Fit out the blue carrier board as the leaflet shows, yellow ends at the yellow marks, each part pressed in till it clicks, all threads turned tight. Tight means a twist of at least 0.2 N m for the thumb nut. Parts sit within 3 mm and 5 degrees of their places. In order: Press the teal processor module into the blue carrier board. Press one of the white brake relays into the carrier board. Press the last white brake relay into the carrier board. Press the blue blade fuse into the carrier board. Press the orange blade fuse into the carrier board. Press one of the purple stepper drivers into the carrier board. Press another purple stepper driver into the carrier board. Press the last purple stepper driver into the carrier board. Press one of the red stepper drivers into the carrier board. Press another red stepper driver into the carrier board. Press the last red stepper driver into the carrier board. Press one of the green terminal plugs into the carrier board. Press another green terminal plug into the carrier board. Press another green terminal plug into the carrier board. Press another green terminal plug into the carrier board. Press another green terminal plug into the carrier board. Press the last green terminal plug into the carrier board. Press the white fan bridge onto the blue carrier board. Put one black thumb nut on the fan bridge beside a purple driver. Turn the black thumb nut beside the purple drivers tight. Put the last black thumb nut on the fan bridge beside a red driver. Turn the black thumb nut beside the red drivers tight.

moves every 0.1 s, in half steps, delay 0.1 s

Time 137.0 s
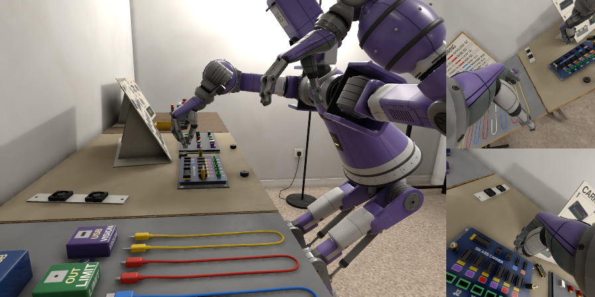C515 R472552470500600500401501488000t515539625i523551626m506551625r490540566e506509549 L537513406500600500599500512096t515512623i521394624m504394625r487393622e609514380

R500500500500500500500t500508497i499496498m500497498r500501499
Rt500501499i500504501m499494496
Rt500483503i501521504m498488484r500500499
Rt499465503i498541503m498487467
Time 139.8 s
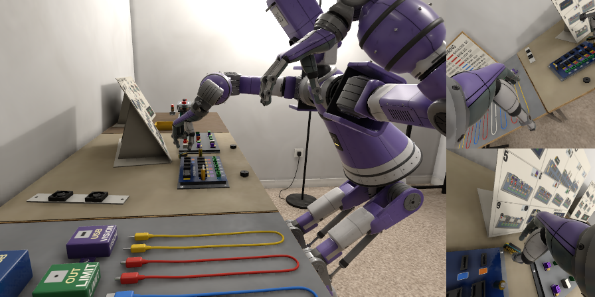C515 R465566507500600500412500547019t515522624i515570625m506543573r490540565e507513569 L537513406500600500599500512096t515512623i521394624m504394625r487393622e609514380

Rt500502500i500499500m500500501
Rt500503500i500497500m499500500
Rt500502500i500499500
Rt500503500i500497500
Rt500499500i500501500
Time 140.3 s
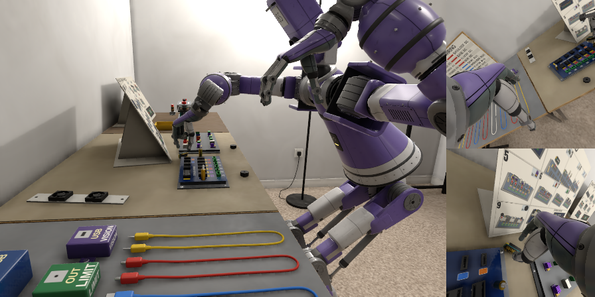C515 R465566507500600500412500547016t515525624i515569625m506543574r490540566e507513569 L537513406500600500599500512096t515512623i521394624m504394625r487393622e609514380

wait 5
R498510498500500498500t500501500
R498520498
R498526498
R498524498
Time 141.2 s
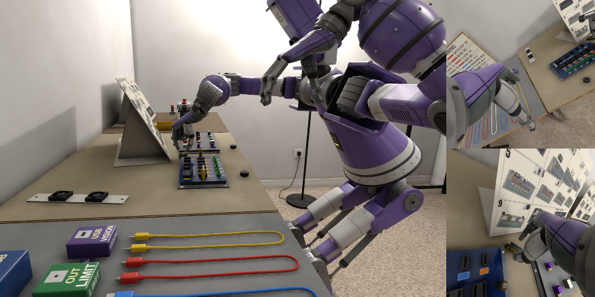C515 R464568507501600500412501547018t515524624i516570625m506543574r490540566e507514568 L537513406500600500599500512096t515512623i521394624m504394625r487393622e609514380

R500522498
R500518500
R500510500
R500504500
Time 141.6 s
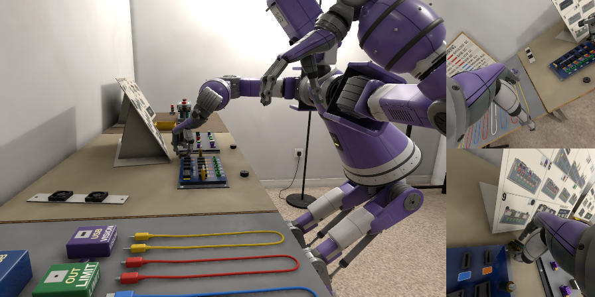C515 R464573507500600500412501547017t515524624i516570625m506543574r490540566e507517568 L537513406500600500599500512096t515512623i521394624m504394625r487393622e609514380

hold
Rt500504500i500496500
hold
Rt500504500
Rt500504500i500496500
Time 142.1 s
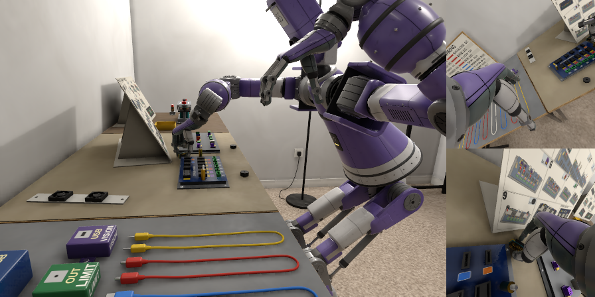C515 R464573507500600500412500547014t515527624i516568625m506543574r490540566e507517568 L537513406500600500599500512096t515512623i521394624m504394625r487393622e609514380

Rt500504500i500496500
Ri500496500
Rt500504500i500495500
Ri500495500
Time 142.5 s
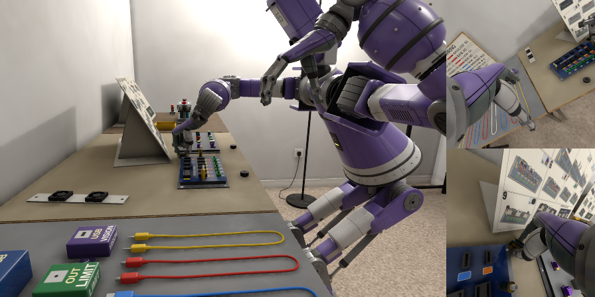C515 R464573507500600500412500547007t516531624i516563625m506543574r490540566e507517568 L537513406500600500599500512096t515512623i521394624m504394625r487393622e609514380

Rt499504500i500495500
Rt499504500i500495500
Rt500502499i500497499
Rt501506498i501493498m500500498r500500498
